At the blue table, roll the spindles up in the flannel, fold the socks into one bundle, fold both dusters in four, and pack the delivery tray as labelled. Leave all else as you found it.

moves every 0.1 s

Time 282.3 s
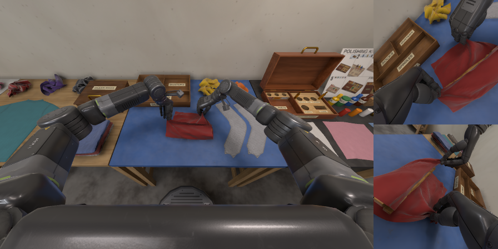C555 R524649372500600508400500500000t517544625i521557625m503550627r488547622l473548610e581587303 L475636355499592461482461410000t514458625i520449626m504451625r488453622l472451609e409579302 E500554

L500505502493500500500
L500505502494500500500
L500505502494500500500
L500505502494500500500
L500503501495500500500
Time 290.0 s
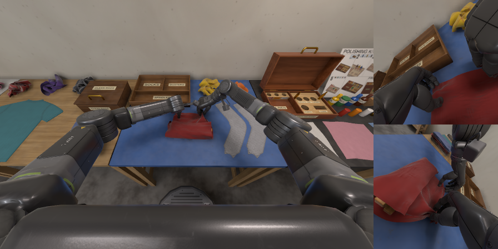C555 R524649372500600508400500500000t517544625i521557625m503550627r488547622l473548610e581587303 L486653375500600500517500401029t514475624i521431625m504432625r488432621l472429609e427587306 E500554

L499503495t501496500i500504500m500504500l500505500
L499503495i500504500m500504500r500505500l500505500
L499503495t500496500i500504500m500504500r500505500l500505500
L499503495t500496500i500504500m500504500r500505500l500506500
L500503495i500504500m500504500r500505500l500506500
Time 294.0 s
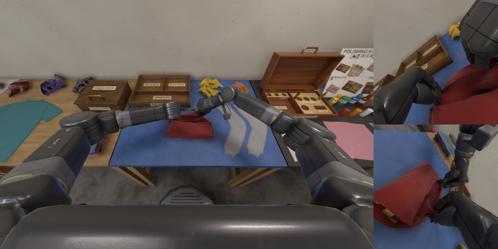C555 R523643366500596528400500501000t517544625i521557625m503550627r488547622l473548610e595588296 L485644366500599511509511401000t515460625i521447626m504451625r488453622l473451610e416586302 E500554

R499496493505500500500e509497496 L499496494503501501500
R499497494505500500500 L499496494503501501500
R499496494505500500500 L499495494503502500500
R498496493506500500500 L498496495503502500500e495497499
R499497493506500500500 L498496495503501500500
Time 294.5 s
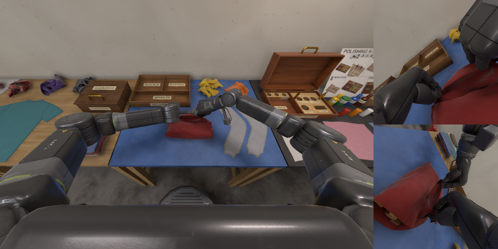C555 R522641363500593537400500501000t517544625i521557625m503550627r488547622l473548610e600587293 L485642363500599517506517402000t515460625i521447626m504451625r488453622l473451610e413585301 E500554

R499497493505500500500 L499496495503501500500
R499497493505500500500 L499497494503501500500
R499497493505500500500 L499496494503501500500
R499497493505500500500 L499496494503501500500
R499497493505500500500 L499497494503501500500
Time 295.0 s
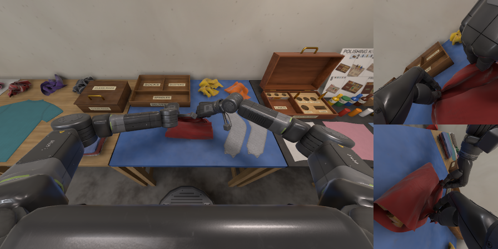C555 R522640360500590545400500501000t517544625i521557625m503550627r488547622l473548610e603588290 L484641361500598522505522402000t515460625i521447626m504451625r488453622l473451610e411586300 E500554

R499498493505500500500 L499497494503501500500
R498498493505500500500 L499497494503501501500
R499497493505500500500 L499497494503501500500
R499497493506500500500 L499497494503501500500
R499498493506500500500 L498498494502501500500
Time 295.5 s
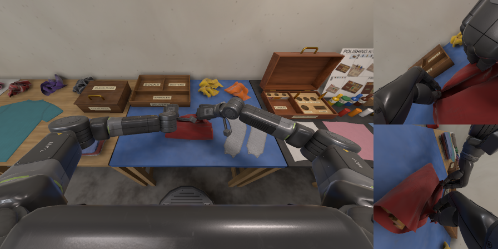C555 R521639357500584554400500501000t517544625i521557625m503550627r488547622l473548610e606589286 L484640359500596528503528404000t515460625i521447626m504451625r488453622l473451610e409587299 E500554

R499499492506500500500 L499498494503501500500
R499499493506500500500 L499498494503501500500
R499498493506500500500 L499498493503501500500
R499498492506500500500 L499499494503500500500
R499499492506500499500 L499499494503500501500
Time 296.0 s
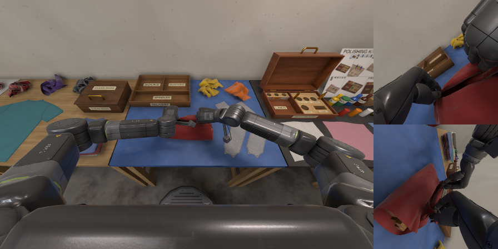C555 R521638354500578563400499501000t517544625i521557625m503550627r488547622l473548610e608592282 L484639356500595533501533405000t515460625i521447626m504451625r488453622l473451610e408588297 E500554

R499500493505500499500 L499498494503501501500
R499499493505500500500 L499498494503501500500e498499500
R499499493506500500500 L499499494
R499500493506500500500 L499499494502500500500
R500499493506500500500 L499499494503501500500
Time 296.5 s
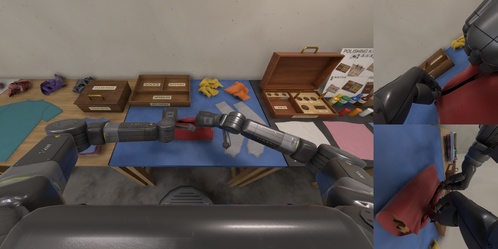C555 R521638351501571570400500501000t517544625i521557625m503550627r488547622l473548610e609596277 L483638353500593537500537407000t515460625i521447626m504451625r488453622l473451610e407588297 E500554

R500499492506500500500 L499499494503501500500
R499500492505500500500 L500499493503500500500
R499500493505500500500 L500499493503500500500
R499499493505500500500 L500500494
R499500492505500500500 L499500495502500500500
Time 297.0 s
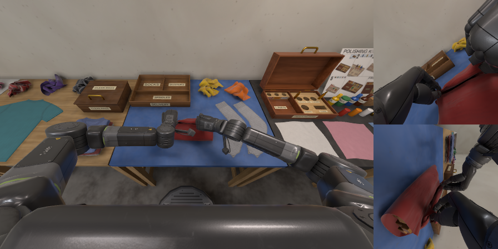C555 R521638348500565576400500501000t517544625i521557625m503550627r488547622l473548610e610599272 L483638351500591541499541409000t515460625i521447626m504451625r488453622l473451610e406590295 E500554

R499500493505500500500 L499499495502500500500
R499500493505500500500 L499499494502500500500
R499501493504500500500 L499500494502500500500
R499501493504500500500 L500500494502500500500
R499500493505500500500 L500500494502500500500
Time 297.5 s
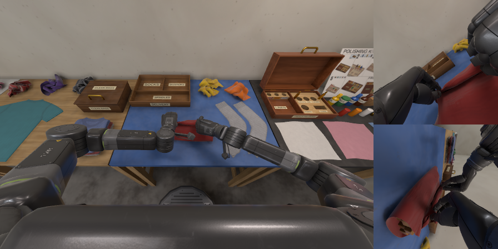C555 R520639345500557582400499501000t517544625i521557625m503550627r488547622l473548610e610603266 L483639348500590545499545410000t515460625i521447626m504451625r488453622l473451610e405591294 E500554

R499501493505500499500 L500500494502500500500
R500501493505500499500 L499500495502500500500
R500501493504500500500 L499500495502500500500
R499500493504500500500 L499500495502500500500
R499500494504500500500 L499500495502500500500
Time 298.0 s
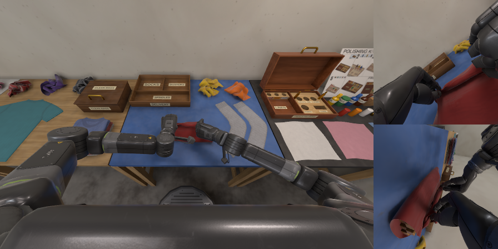C555 R520639342501550586400500501000t517544625i521557625m503550627r488547622l473548610e610607260 L483639346500588548499548412000t515460625i521447626m504451625r488453622l473451610e405593293 E500554

R500500495504500500500 L499500495
R500500496 L500500497501500500500
R500500498501500500500
hold
hold
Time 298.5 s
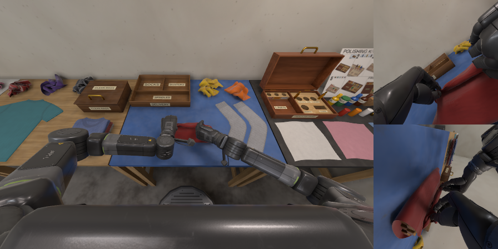C555 R520639340501547588400500501000t517544625i521557625m503550627r488547622l473548610e609609257 L483639345500587549499549413000t515460625i521447626m504451625r488453622l473451610e405593293 E500554

hold
hold
R499499500
hold
R499500500
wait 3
L499498502497500500500t502480492i499514495m501504498r500499500l499499500e499493504
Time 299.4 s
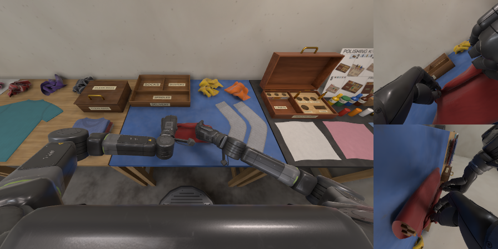C555 R520640341501547588400500501000t517544625i521557625m503550627r488547622l473548610e609609257 L483639345500587549499549413000t515460625i521447626m504451625r488453622l473451610e405593293 E500554

L499497504493500500500t501493497i500502499m500494500r499489501l499495500
R500499500 L499496505491500500500t500512499i501487500m500484500r499479501l498481501
L499498504491500500500t500522500i500478499m500472502r500476501l500477500
L499498504492500500500t500523500i500478498m500479500r501485500l500481500
L499498504492500500500t500514500r501492499l501491499
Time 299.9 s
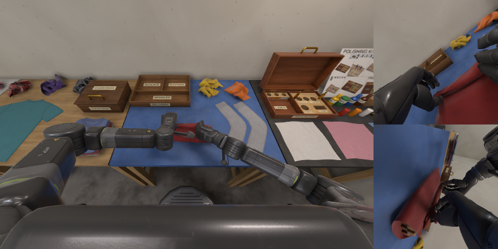C555 R520640341501547588400500501000t517544625i521557625m503550627r488547622l473548610e609609257 L483639347500593536499536407034t515477625i521429626m504427627r487430623l472429610e405589295 E500554

L500498504491500500500t500504500i500495500r500495499l501494499
L500498504491500500500
L500499504491500500500
L500499504492500500500i500501500
L500499504492500500500
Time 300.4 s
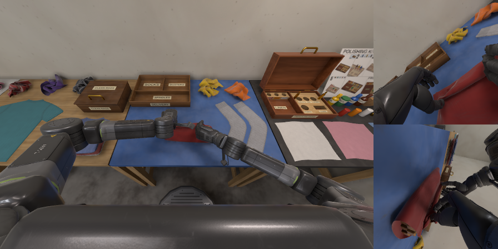C555 R520640341501547588400500501000t517544625i521557625m503550627r488547622l473548610e609609257 L483639349500598521499521402042t515482625i521424626m504425625r487425622l472423609e405586297 E500554

L500500504491500500500e503491506
L500500504491500500500
L499500504492500500500
L500500503492500500500
L500500502492500500500
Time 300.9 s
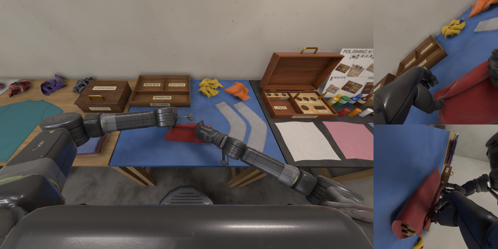C555 R520640341501547588400500501000t517544625i521557625m503550627r488547622l473548610e609609257 L483640350500600506500506400042t515482625i521425625m504425625r487425622l472423609e407583300 E500554

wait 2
L499499499500500500500
hold
L499499499
hold
Lt500502500i500498500m500498500r500497500l500497500
L500500499498500500500t500503500i500497500m500497500l500496500
